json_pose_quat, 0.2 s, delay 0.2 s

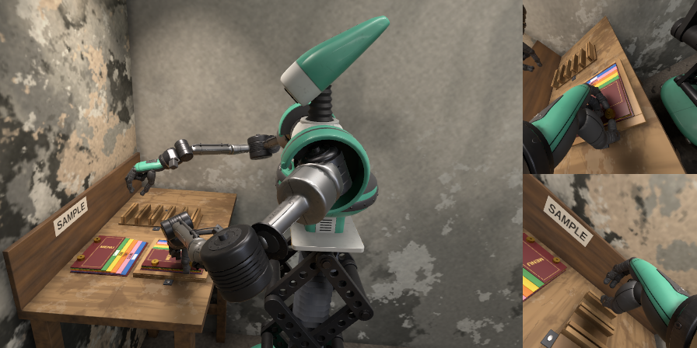R 606 -181 998, 33 6 -94, 93 17 34, 21, tips 15 29 125, 24 65 125, 6 65 125, -10 40 66, -21 39 60. L 359 89 887, 0 2 -100, -17 99 2, 12, tips 18 -28 107, 18 -66 108, 6 -43 73, -10 -40 65, -21 -39 59. Base. Camera 144 908 1500, 2 -94 -35, -100 -4 6
{"right": {"position": [0.606, -0.181, 0.998], "rotation": [0.110, 0.630, 0.758, 0.132], "gripper": 0.021, "thumb": [0.015, 0.029, 0.125], "index": [0.024, 0.065, 0.125], "middle": [0.006, 0.065, 0.125], "ring": [-0.010, 0.040, 0.066], "little": [-0.021, 0.039, 0.060]}, "left": {"position": [0.359, 0.089, 0.887], "rotation": [0.001, -0.083, 0.997, 0.008], "gripper": 0.012, "thumb": [0.018, -0.028, 0.107], "index": [0.018, -0.066, 0.108], "middle": [0.006, -0.043, 0.073], "ring": [-0.010, -0.040, 0.065], "little": [-0.021, -0.039, 0.059]}, "base": [0.000, 0.000, 0.000]}

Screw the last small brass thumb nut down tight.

{"right": {"gripper": 0.022}, "left": {"position": [0.356, 0.089, 0.887], "rotation": [0.000, -0.389, 0.921, 0.004], "index": [0.017, -0.066, 0.108], "middle": [0.006, -0.043, 0.074]}}
